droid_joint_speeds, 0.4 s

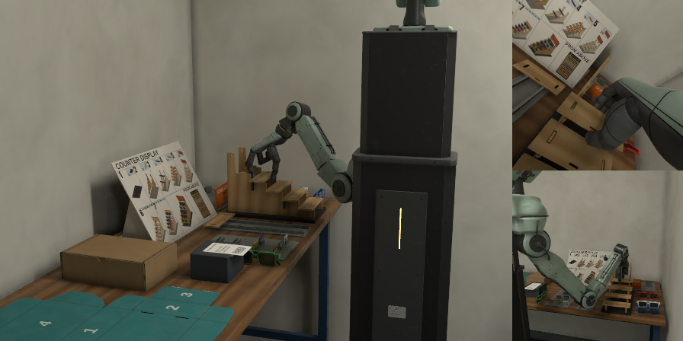R joints -53 32 103 21 -102 -25, 374 537 139, 1 1 -100, 2 100 1, 48, tips 19 22 148, 31 89 150, 8 89 150, -14 51 67. Torso joints 562. Base. Camera -1828 -140 656, 93 30 -21, 30 -95 -1

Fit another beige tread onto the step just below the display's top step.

[0.00, -0.01, 0.00, 0.00, 0.02, 0.00, 0.56, -0.007, -0.066, 0.012, 0.003, 0.035, 0.006, 0.001, 0.036, 0.009, 0.000, 0.000, 0.000, 0.000, 0.000, 0.000, 0.000]
